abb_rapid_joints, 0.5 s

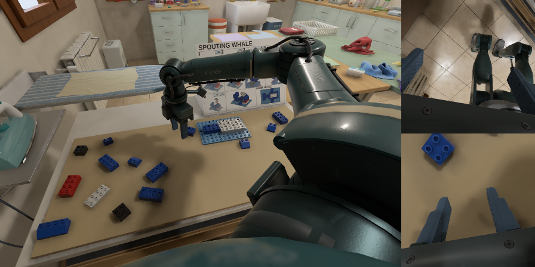R joints 94 61 -104 98 -90 79 -47, 468 -336 900, 1 -1 -100, -99 12 -1, 47. L joints -6 120 33 126 -51 91 -133, 301 282 1125, 0 0 -100, 0 -100 0, 110. Torso joints 379. Base. Head -45 43. Camera 88 -59 1313, 52 -52 -68, -71 -71 0
T_ROB_R: MoveAbsJ [94.1,61.4,-103.7,97.7,-90.0,79.4,-46.9], vmax, fine, tool0;
T_ROB_R: g_MoveTo 47.5;
T_ROB_L: MoveAbsJ [-6.3,120.5,33.2,126.0,-51.0,90.5,-133.0], vmax, fine, tool0;
T_ROB_L: g_MoveTo 110.0;
Set_torso [379.3];
Set_base [0.0,0.0,0.0];
Set_head [-45.1,42.6];

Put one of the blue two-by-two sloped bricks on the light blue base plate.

T_ROB_R: MoveAbsJ [93.6,43.8,-102.9,93.3,-88.5,79.4,-55.5], vmax, fine, tool0;
T_ROB_L: MoveAbsJ [-6.1,120.6,33.5,125.6,-50.5,90.9,-133.1], vmax, fine, tool0;
Set_torso [375.8];
Set_base [0.2,0.0,0.0];
